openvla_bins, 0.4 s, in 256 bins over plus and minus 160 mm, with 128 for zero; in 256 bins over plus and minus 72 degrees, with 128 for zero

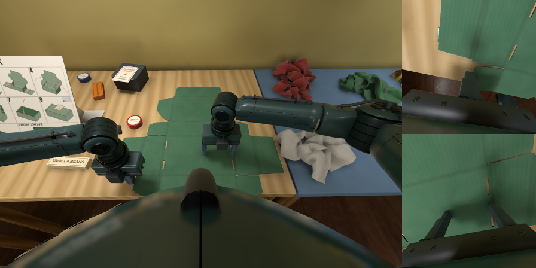R 61 61 605, 0 61 79, 100 -1 1, 84. L -208 135 520, -2 63 78, 100 1 2, 0. Base. Head 0 52. Camera 528, 0 -62 -79

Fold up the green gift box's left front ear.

128 128 128 128 128 128 195 157 108 104 128 128 128 0 128 128 128 128 128
